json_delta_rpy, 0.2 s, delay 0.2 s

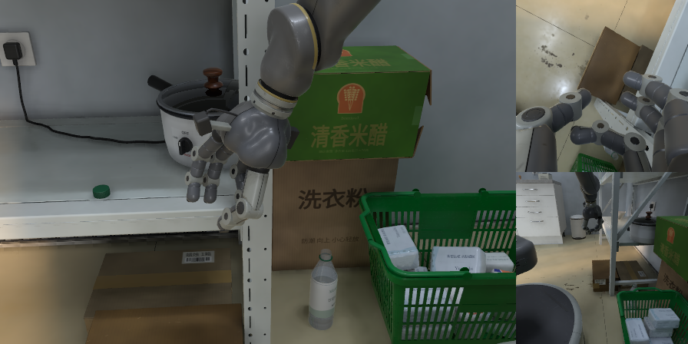R 618 102 499, 32 25 -91, 90 -39 21, 40, tips 0 -27 176, 30 36 178, 0 36 178, -30 -26 139. Camera 174 525 881, 58 -67 -47, -75 -66 0

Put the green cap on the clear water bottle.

{"arm": {"position": {"x": 30.0, "y": 10.0, "z": -2.4}, "rotation": {"roll": 1.7, "pitch": 0.7, "yaw": -8.0}, "ring": {"ring_x": 0.0, "ring_y": -0.3, "ring_z": -3.1}}}
